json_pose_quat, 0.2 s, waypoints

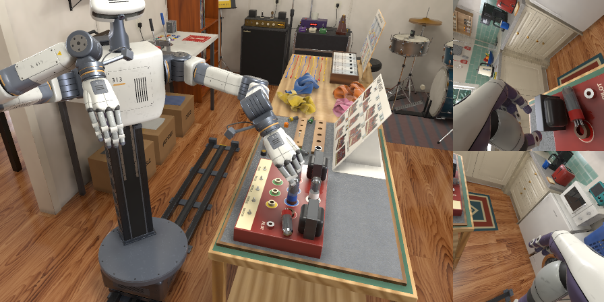R 524 -166 337, 0 0 -100, 100 0 0, 96, tips 15 -12 123, 21 106 124, 4 106 125, -13 107 122, -28 104 102. L 773 237 206, 21 43 -88, -93 35 -5, 18, tips 15 -24 124, 15 -70 125, 6 -44 75, -10 -40 66, -22 -39 59. Base. Camera 1399 -341 788, -74 44 -51, 50 86 2
{"right": {"position": [0.524, -0.166, 0.337], "rotation": [0.000, -0.707, -0.707, 0.000], "gripper": 0.096, "thumb": [0.015, -0.012, 0.123], "index": [0.021, 0.106, 0.124], "middle": [0.004, 0.106, 0.125], "ring": [-0.013, 0.107, 0.122], "little": [-0.028, 0.104, 0.102]}, "left": {"position": [0.773, 0.237, 0.206], "rotation": [0.214, -0.556, 0.794, 0.119], "gripper": 0.018, "thumb": [0.015, -0.024, 0.124], "index": [0.015, -0.070, 0.125], "middle": [0.006, -0.044, 0.075], "ring": [-0.010, -0.040, 0.066], "little": [-0.022, -0.039, 0.059]}, "base": [0.000, 0.000, 0.000]}

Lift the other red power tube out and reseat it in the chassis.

{"left": {"position": [0.773, 0.234, 0.204], "rotation": [0.217, -0.618, 0.751, 0.084], "thumb": [0.014, -0.024, 0.124], "ring": [-0.011, -0.040, 0.066], "little": [-0.021, -0.039, 0.059]}}
